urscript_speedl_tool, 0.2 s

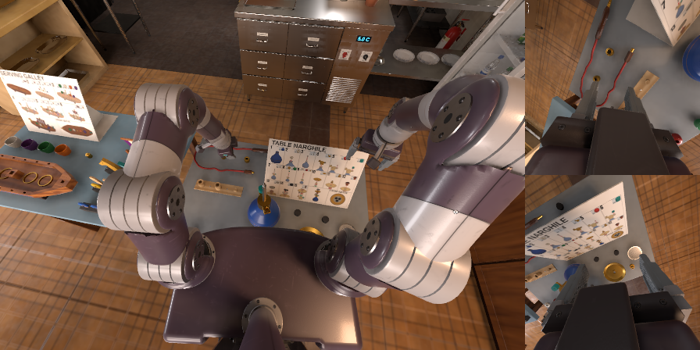R 334 540 357, 5 99 13, 92 0 -40, 94. L -134 690 506, 10 93 35, 14 33 -93, 49. Base. Camera 936, 0 87 49, 100 0 0

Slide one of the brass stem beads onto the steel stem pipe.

speedl(in_tool([-0.001, -0.002, -0.001, 0.00, 0.00, 0.00]), a=5) # right
rq_move(0) # right
speedl(in_tool([-0.111, -0.092, 0.210, 0.32, 0.19, -1.39]), a=5) # left
rq_move(121) # left
set_base([0.000, 0.000, 0.00])
